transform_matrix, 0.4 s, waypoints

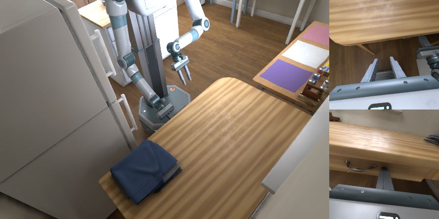R 540 -303 693, 94 -1 -34, -1 -100 0, 0. L 391 -55 846, 41 -1 -91, 0 -100 0, 45. Base. Camera 1173 -855 1882, -53 38 -76, 69 71 -12
right matrix: 0.344 -0.012 0.939 0.540 0.000 -1.000 -0.013 -0.303 0.939 0.004 -0.344 0.693; gripper: 0.000
left matrix: 0.912 -0.005 0.409 0.391 -0.003 -1.000 -0.005 -0.055 0.409 0.003 -0.912 0.846; gripper: 0.045
base: 0.000 0.000 0.000

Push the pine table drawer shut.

right matrix: 0.341 -0.008 0.940 0.554 0.000 -1.000 -0.008 -0.301 0.940 0.003 -0.341 0.694
left matrix: 0.913 -0.005 0.408 0.392 -0.003 -1.000 -0.005 -0.055 0.408 0.003 -0.913 0.845
